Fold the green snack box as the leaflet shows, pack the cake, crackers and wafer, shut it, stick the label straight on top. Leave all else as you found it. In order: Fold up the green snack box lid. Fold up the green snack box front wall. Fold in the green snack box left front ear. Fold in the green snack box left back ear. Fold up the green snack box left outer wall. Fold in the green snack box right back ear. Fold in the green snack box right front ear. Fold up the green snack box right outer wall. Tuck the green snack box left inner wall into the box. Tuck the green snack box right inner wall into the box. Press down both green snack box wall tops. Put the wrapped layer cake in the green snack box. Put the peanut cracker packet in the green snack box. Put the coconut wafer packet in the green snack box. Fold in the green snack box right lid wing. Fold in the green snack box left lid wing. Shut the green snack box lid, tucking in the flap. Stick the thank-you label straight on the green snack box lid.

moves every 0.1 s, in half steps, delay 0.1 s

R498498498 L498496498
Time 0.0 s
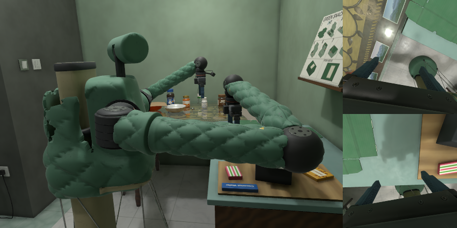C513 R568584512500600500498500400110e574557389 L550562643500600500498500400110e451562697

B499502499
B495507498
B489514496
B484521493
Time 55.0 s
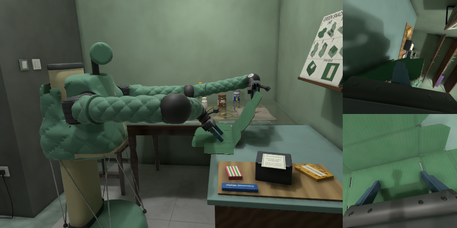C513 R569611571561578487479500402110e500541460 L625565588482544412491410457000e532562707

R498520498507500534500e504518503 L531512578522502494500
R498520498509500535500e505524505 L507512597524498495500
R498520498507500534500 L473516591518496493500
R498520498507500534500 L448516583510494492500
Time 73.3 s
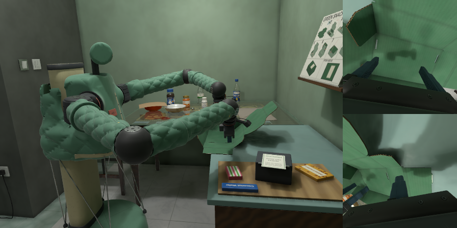C513 R570603530514585550480552417000e466559423 L572601587507600498476500403110e530530709

R582512478532498494500 L502564502e511534486
R585510495530500494500 L500544502
R571510533517500495500e555538552 L498518502
R557512561e565520560 L498516502
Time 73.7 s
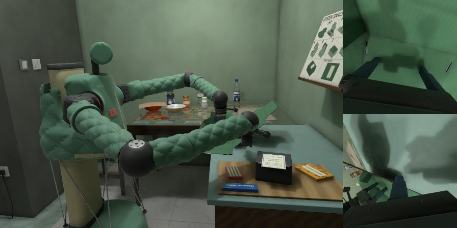C513 R588606525517571568482570431000e467571425 L573612586506600499476500403109e532536707

R535506550e548510544
R511502518500502500500
hold
hold
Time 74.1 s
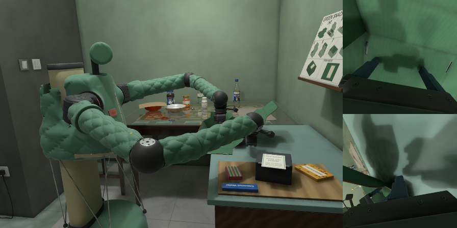C513 R594608533517570569482571432000e475573432 L573612586506600498476500403109e532537706

hold
hold
R497496504
hold
hold
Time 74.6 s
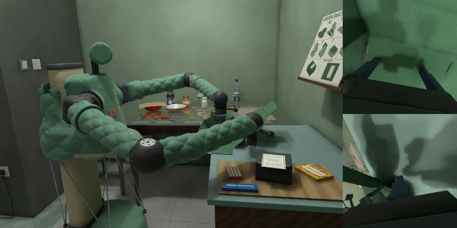C513 R594608534517570569482571432000e475573433 L573612586506600498476500403109e532537706

hold
R469486504
R437474508
R430468514e467494471
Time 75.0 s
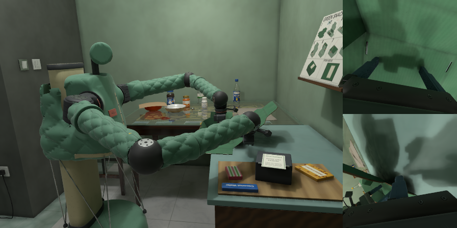C513 R590606534517571569482571432000e473573431 L573612586506600499476500403109e532537706

R435468528504500499500e476494479
R452472547509500498500e493502494
R468476565511500498500
R490486578509500498500
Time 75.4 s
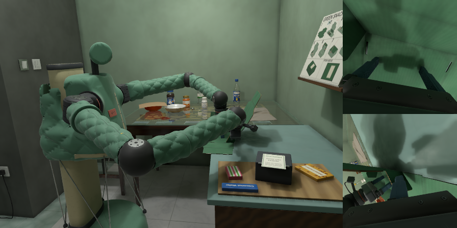C513 R577600542519567571483574435000e467570425 L573612586506600498476500403109e532537707

R506500579506500499500
R519516567
R524526552e541518541
R519526537e530516533
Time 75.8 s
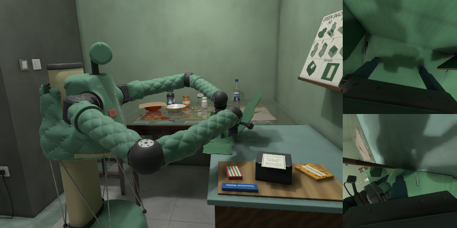C513 R580601557519565574483576438000e474573431 L573612586506600498476500403109e532537706

R511518517e516514520
R491492476e489506492
R472468437e464490464
R459468418498500498500
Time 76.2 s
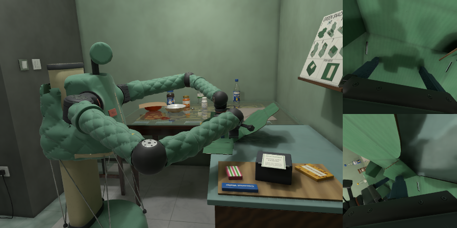C513 R580603556519565574483576438000e476574434 L573612586506600499476500403109e532537706

R449484420496502497500
R432502443495506497500
R416512461495508495500
R410514470495508493500e424490450
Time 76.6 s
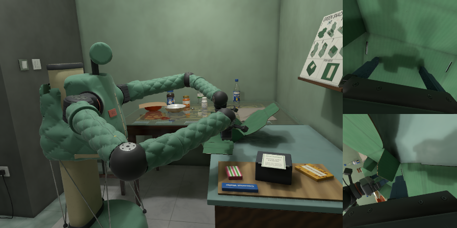C513 R567601541523566571483575436000e461572421 L573612586506600498476500403109e532537707

R410514472493510493500e426488454
R408510479493510493500e428492461
R406510489493508493500e431496466
R404504499493508493500e438490471
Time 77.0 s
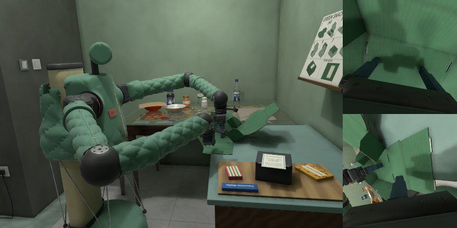C513 R547604535533567566483573434000e443569410 L573612586506600498476500403109e532537707

R406502510495508493500
R416500524495508495500
R430500541495508495500
R472502566
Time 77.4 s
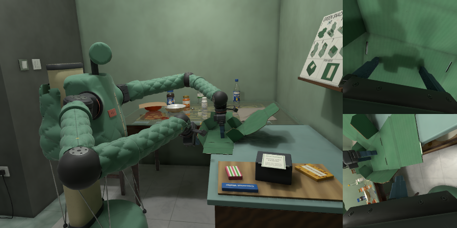C513 R528605538541568561482571432000e430567404 L573612586506600498476500403109e532537707

R515502578e584518537
R543494548e573502533
R560484508
R565478493504496503500
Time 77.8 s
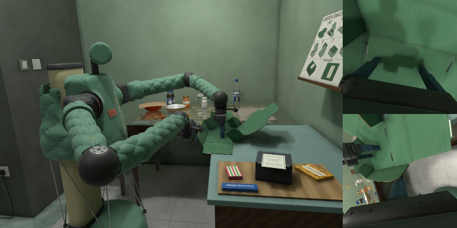C513 R534604549542568560482571432000e443568410 L573612586506600499476500403109e532537706

R563478503507492504500
R560480524511490506500
R550484543514488509500
R535492558512484511500
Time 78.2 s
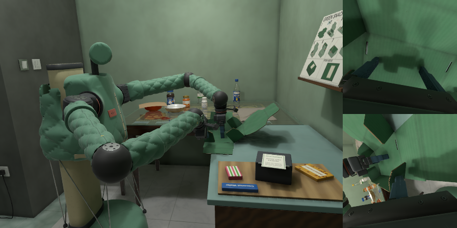C513 R546601553534566567483574435000e450569414 L573612586506600499476500403109e532537706

R519502565508484512500e564520546
R503510564504486511500e557516542
R492514558503490507500e544518535
R485516542
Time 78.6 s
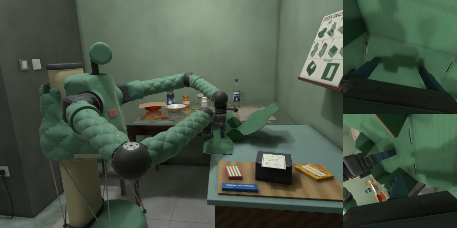C513 R549602565521565573484576437000e463572422 L573612586506600499476500403109e532537706

R485510522
R494494478498504498500
R502480439499508494500
R496480418498512489500
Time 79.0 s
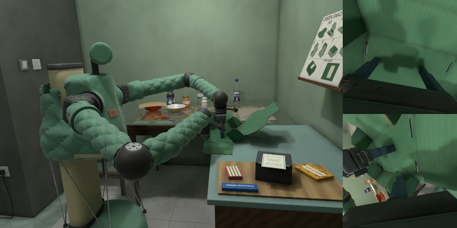C513 R548602563524564573484577438000e461573421 L573612586506600498476500403109e532537706

R486488418492516488500e434482454
R488494438485516485500e455472469
R495500456475516483500
R499506467471516482500
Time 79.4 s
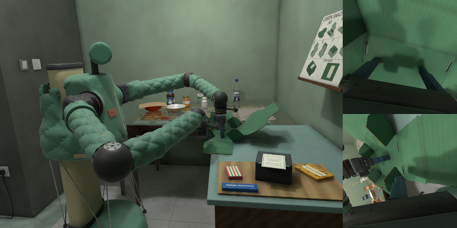C513 R546601549539568562485571431000e450567413 L573612586506600498476500403109e532537707

R498504471471516482500
R490506478471516482500
R486506487471518482500
R480508500471518482500
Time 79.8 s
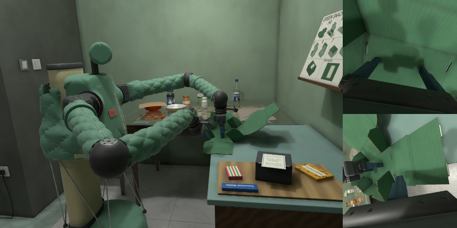C513 R544603543556573540484557419000e450565413 L573612586506600498476500403109e532537706

R473510511471516482500
R470512516471516482500
R470512518471516482500
R470512516471516482500e557512542
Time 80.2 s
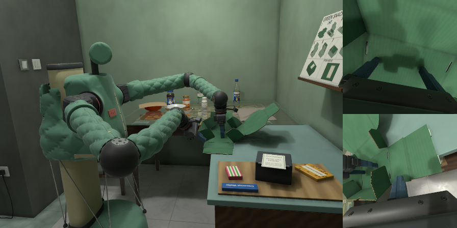C513 R539605546568571520481543412000e456566417 L573612586506600498476500403109e532537706

R472516517473516482500e557516542
R481540514480512488500e543532537
R494566509489508494500e525542528
R529566496e507536514
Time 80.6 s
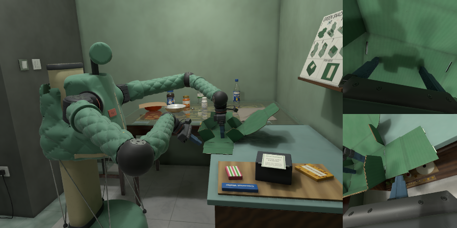C513 R535615549577564501476530408000e467573426 L573612586506600498476500403109e532537706

R556546485498500500500e499520504
R540502482e495496495
R509456486e492474488
R498432491502500502500e495462487
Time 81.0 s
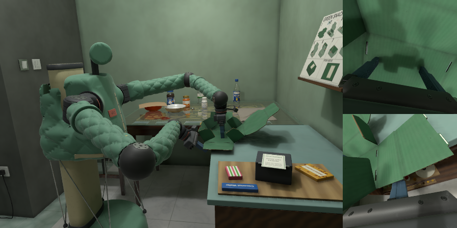C513 R542618546577564500476529407000e467574426 L573612586506600498476500403109e532537706

R498430498501498504500e501460494
R503436515501498504500e517466507
R508440530e534472525
R510452541e541480531
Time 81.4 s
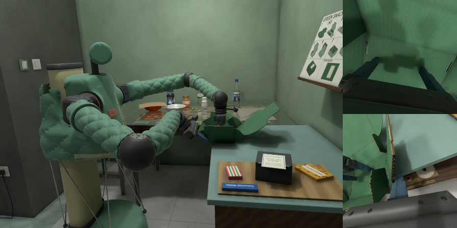C513 R543603548575566501476529407000e470564427 L573612586506600498476500403109e532537706

R510464541
R507470534
R502482519
R491506482
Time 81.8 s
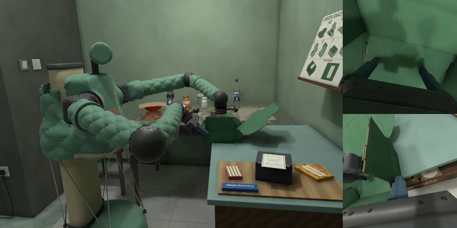C513 R545598555575566501476529407000e476562431 L573612586506600498476500403109e532537706

R475524452e450512457
R448518463
R432498492
R454494507
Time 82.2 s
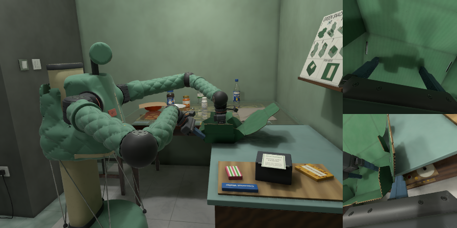C513 R537601548575566502476529407000e469563426 L573612586507600498476500403109e532537706

R485496505
hold
hold
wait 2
R500480508495486503500
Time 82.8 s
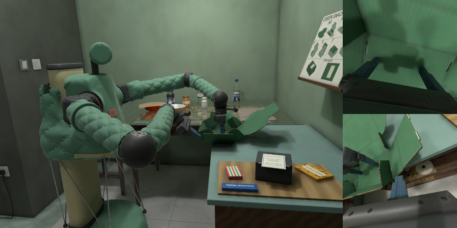C513 R533601549575566501476529407000e469564425 L573612586507600498476500403109e532537706

R501460516492472509500e494456491
R498452518490468508500e493450493
R498454518490468508500e493454493
R502456519490468508500
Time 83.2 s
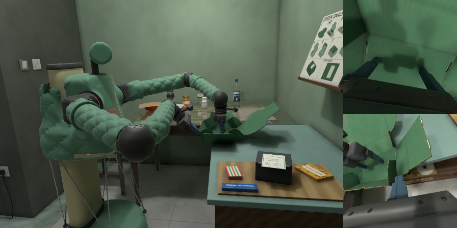C513 R534594552571570510490524403000e468556424 L573612586507600498476500403109e532537706

R505458515490468508540
R510464512490466508540
R516468509490466508540
R528474504490468508540
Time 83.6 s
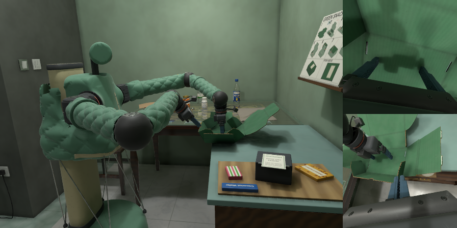C513 R536585555561576522517515403025e466546423 L573612586507600498476500403109e532537706

R535480501490468508540e500476500
R539484498490468508540
R542488496491468506535
R544488495491468506500
